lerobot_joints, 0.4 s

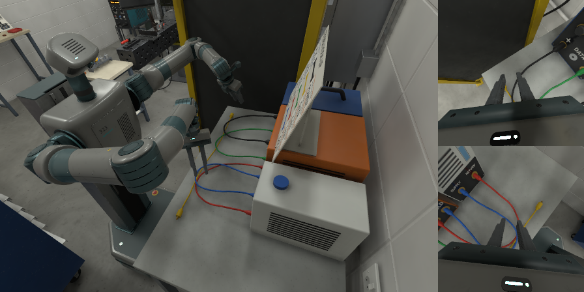R joints 110 5 -99 115 -83 97 -12, 479 2 129, 24 -31 -92, -87 -49 -6, 32. L joints 112 80 -104 129 71 -103 111, 474 530 131, 21 42 -89, 91 -42 1, 32. Torso joints 640. Base. Camera 780 -475 820, -29 65 -71, 93 35 -6
{"right_j1.pos": 109.8, "right_j2.pos": 5.0, "right_j3.pos": -99.2, "right_j4.pos": 115.1, "right_j5.pos": -83.3, "right_j6.pos": 96.7, "right_j7.pos": -11.9, "right_grip.pos": 25, "left_j1.pos": 112.1, "left_j2.pos": 79.6, "left_j3.pos": -104.3, "left_j4.pos": 129.4, "left_j5.pos": 71.5, "left_j6.pos": -103.3, "left_j7.pos": 110.8, "left_grip.pos": 25, "t1.pos": 639.8, "forward.pos": 0.0, "left.pos": 0.0, "turn_left.pos": 0.0}

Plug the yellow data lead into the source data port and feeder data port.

{"right_j1.pos": 109.0, "right_j2.pos": 13.4, "right_j3.pos": -103.8, "right_j4.pos": 123.0, "right_j5.pos": -77.0, "right_j6.pos": 98.8, "right_j7.pos": 5.2, "right_grip.pos": 25, "left_j1.pos": 108.8, "left_j2.pos": 77.6, "left_j3.pos": -104.7, "left_j4.pos": 130.1, "left_j5.pos": 75.0, "left_j6.pos": -109.8, "left_j7.pos": 132.6, "left_grip.pos": 26, "t1.pos": 639.9, "forward.pos": 0.0, "left.pos": 0.0, "turn_left.pos": 0.0}
